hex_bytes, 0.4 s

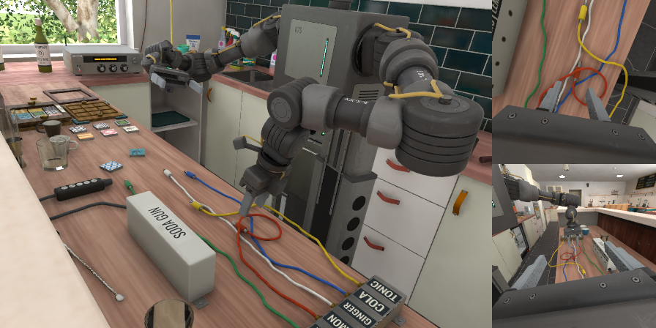R -166 250 1011, 55 7 -83, -81 -21 -55, 110. L 54 434 688, -22 96 20, 67 -1 74, 46. Camera 526, 4 43 90, 100 -9 0

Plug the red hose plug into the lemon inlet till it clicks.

8008008008008008000007878208EB7E37848A993F
